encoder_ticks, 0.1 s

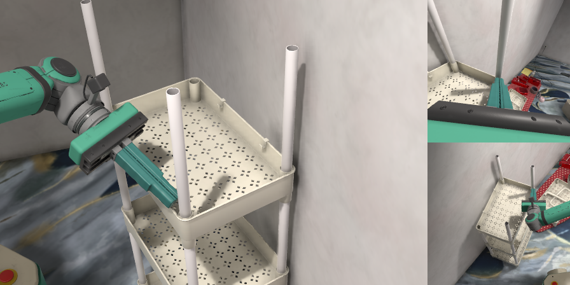R joints 133 57 -137 108 -26 -91 -63, 137 -538 682, -16 -91 -38, -98 17 0, 0. Camera -335 -875 1368, 63 34 -70, 48 -88 0
3557,2695,487,3271,1753,1017,1334,0

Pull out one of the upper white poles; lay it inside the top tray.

3585,2707,462,3380,1786,967,1302,33
